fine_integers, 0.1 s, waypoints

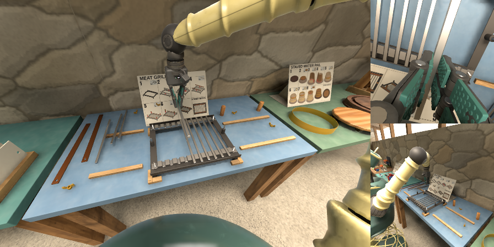R 623 25 235, 1 0 -100, -21 98 0, 10. Base. Head -1 41. Camera 134 -1 522, 76 -1 -65, -2 -100 0
62295,2495,23532,-3297,31188,-46,982,0,0,0,-178,7076

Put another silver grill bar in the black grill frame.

61296,2513,15532,-3482,31261,1100,0,1,3,1,-44,7076
